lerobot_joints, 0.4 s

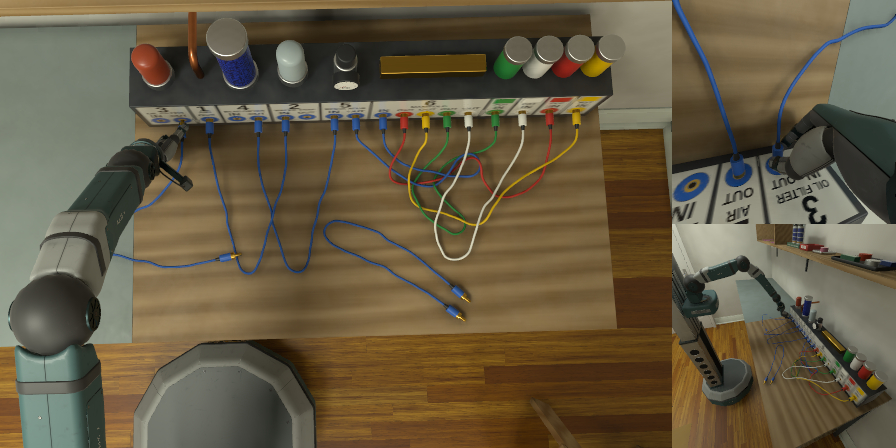R joints 1 66 79 6 -132, 745 -42 48, 74 -46 -50, -16 60 -79, 3, tips 15 34 124, 16 58 126, 6 45 62. Torso joints 784. Base. Camera 385 -340 1276, 13 -1 -99, -3 -100 1
{"j1.pos": 0.6, "j2.pos": 65.6, "j3.pos": 78.9, "j4.pos": 5.9, "j5.pos": -131.8, "grip.pos": 3, "thumb_x.pos": 15.2, "thumb_y.pos": 33.5, "thumb_z.pos": 124.1, "index_x.pos": 15.6, "index_y.pos": 58.4, "index_z.pos": 125.5, "middle_x.pos": 6.3, "middle_y.pos": 45.2, "middle_z.pos": 62.4, "t1.pos": 784.0, "forward.pos": 0.0, "left.pos": 0.0, "turn_left.pos": 0.0}

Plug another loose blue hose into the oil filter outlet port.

{"j1.pos": 0.5, "j2.pos": 66.6, "j3.pos": 76.9, "j4.pos": 6.7, "j5.pos": -131.8, "grip.pos": 0, "thumb_x.pos": 15.9, "thumb_y.pos": 54.4, "thumb_z.pos": 116.1, "index_x.pos": 19.9, "index_y.pos": 35.5, "index_z.pos": 115.6, "middle_x.pos": 6.3, "middle_y.pos": 45.3, "middle_z.pos": 62.4, "t1.pos": 783.9, "forward.pos": 0.1, "left.pos": 0.0, "turn_left.pos": 0.0}
